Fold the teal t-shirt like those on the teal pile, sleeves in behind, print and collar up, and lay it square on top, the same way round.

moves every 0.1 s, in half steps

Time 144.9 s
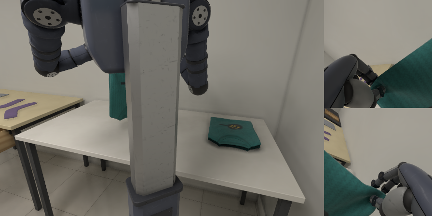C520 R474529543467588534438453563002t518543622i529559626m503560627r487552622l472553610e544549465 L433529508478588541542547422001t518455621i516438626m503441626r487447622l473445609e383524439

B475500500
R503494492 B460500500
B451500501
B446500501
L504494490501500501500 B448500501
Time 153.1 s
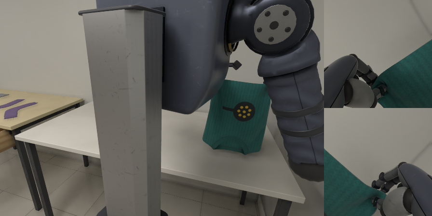C520 R616545443510587549518450585002t514543622i527558626m504561627r487552622l472553610e589566341 L566544458524586544459550424000t520454621i515438626m503442625r487448622l473445609e484541467

hold
hold
hold
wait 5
R500500500
R501506501500502500500 L500506503499500501500
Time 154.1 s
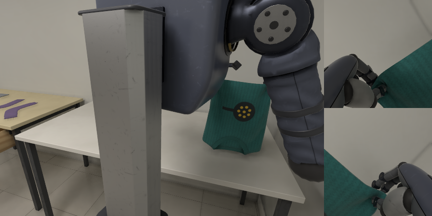C520 R616545443510587549518450585002t514543622i527558626m504561627r487552622l472553610e589566341 L566545458524587544459550424000t520454621i515438626m503442625r487448622l473445609e484541467

R501514504 L500514506
R501518507497500500500 L500518508499500501500
R501520510 L501518510499500501500
R503518511497500500500 L503520511499500501500
R503520511 L503520511499500501500
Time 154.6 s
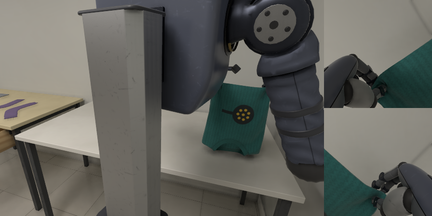C520 R617549445511588547519452586002t514543622i527558626m504561627r487552622l472553610e588566341 L566549460523588542458548423000t520454621i515438626m503442625r487448622l473445609e482542466

R504518513497502500500 L503518514497500503500
R506518514 L504516516496500501500
R505516517496500501500 L504516518496500501500
R505514520t506531483 L505516520
R507514521496500501500 L507516521496500501500
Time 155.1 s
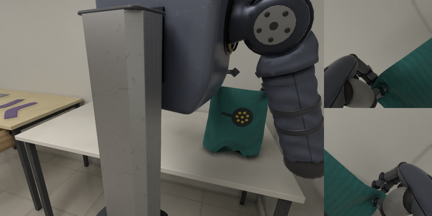C520 R618554449510589545519454587002t514543622i527558626m504561627r487552622l472553610e588566345 L567554464521589540457545422000t520454621i515438626m503442625r487448622l473445609e479543467

R508516523496500501500 L507516524
R508514526496500501500 L508514526496500501500e494494508
R507516527496500501500 L508514526496500501500e497492508
R510514527497500500500 L507514527497498503500
R508516526497500500500 L507516527497500503500
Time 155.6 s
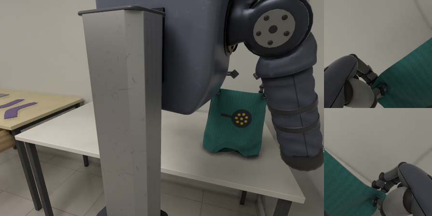C520 R621559456509591541520458589002t513543622i527558626m504561627r487552622l472553610e590566351 L570559471519591537456541420000t520454621i515438626m503442625r487448622l473445609e478542468

R508514526496500501500 L507516527496500501500
R508516526494502500500 L507516527496500501500
R508516528494502500500 L508516528496500501500
R508516528496500501500 L508516528496500501500
R510514527496500501500 L510516527496500501500
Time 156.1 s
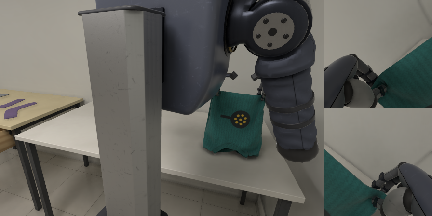C520 R623563463508593537521462590002t513542622i527558626m504561627r487552622l472553610e591564358 L572563479518593533456537418000t520454621i515438626m503442625r487448622l473445609e476542469

R510516527496500501500 L510516527496500501500
R508516528496500501500 L508514528494500503500
R508516528496500501500 L508516528e501490507
R508516528494500500500 L508516528497500503500
R510514527 L507516527497500503500
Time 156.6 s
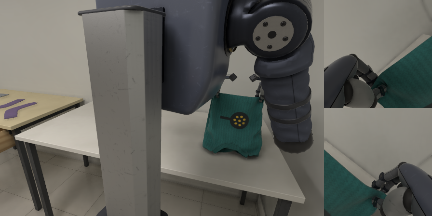C520 R625568471507594532521467592002t513542622i527558626m504561627r487552622l472553610e592562365 L574568486515594529455533417000t520454621i515438626m503442625r487448622l473445609e477540470

R508516526496500501500 L507514527496500501500
R508516526496500501500 L508516526496500501500
R508516526496500501500 L508516526496500501500
R508516526497500500500 L508516526496500501500
R508516526497500500500 L508516526
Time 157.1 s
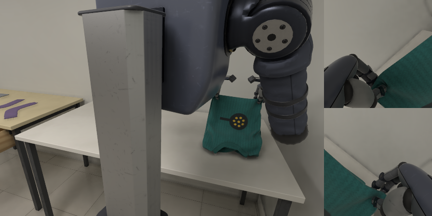C520 R627572477506596529521471593002t513542622i527558626m504561627r487552622l472553610e593559372 L576572492514596526454529416000t521454621i515438626m503442625r487448622l473445609e478540470

R507516524497500500500 L508516526499500501500
R507516524496500501500 L507516524497500503500
R508516523 L505516523496500501500
R508514523497500500500 L505516523
R505514520497500500500 L505516523499500501500
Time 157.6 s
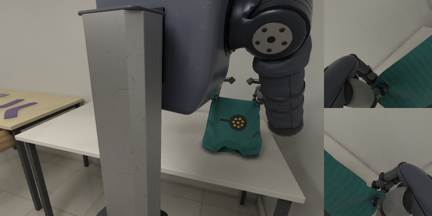C520 R630577484505597525521474594002t513542622i527558626m504561627r487552622l472553610e594556378 L578577500512597523454526415000t521454621i515438626m503443625r487448622l473445609e479539470

R504512521497500500500e513482516 L507514521497500503500
R505514520497500500500e517480514 L505512520
R510512518497502500500 L507512518497500500500
R507514518497502500500 L505514520
R504512518497500500500 L504512518497500500500
